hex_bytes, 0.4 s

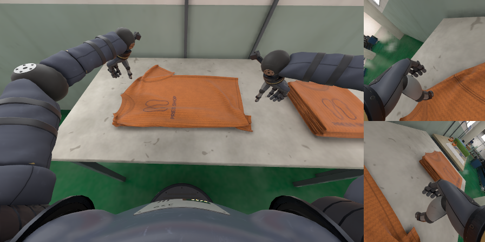R 387 404 417, 0 100 0, 95 0 32, 57, tips 15 10 124, 21 82 126, 4 83 125, -13 84 122, -28 86 109. L -314 399 586, 0 100 0, 93 0 -36, 57, tips 15 -11 125, 21 -83 125, 4 -83 125, -13 -83 121, -27 -82 111. Base. Head 0 55. Camera 492, 0 82 57, 100 0 0

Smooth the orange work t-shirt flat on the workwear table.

9027F880580080181E7657FE81D7FB8017E98048017EE8018027CE8028007D67FA80881483780080080082A7FE7BF8067FF84D80D80284E8028028467FE7FA8577F7800800800800800
